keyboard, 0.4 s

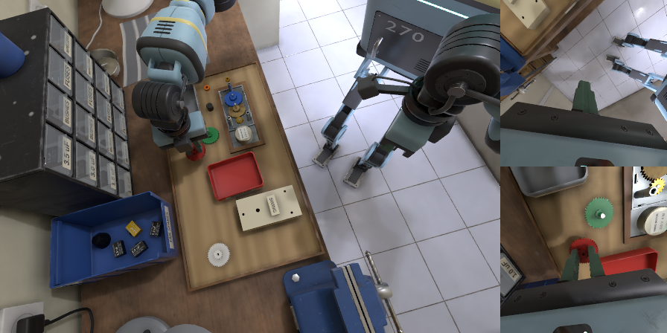R -203 579 269, 0 100 0, 97 0 26, 18. L 220 447 201, 0 100 -1, 58 0 81, 0. Base. Camera 1532, -9 93 35, 100 9 0

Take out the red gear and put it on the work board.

R> a1 f23 s1 x6
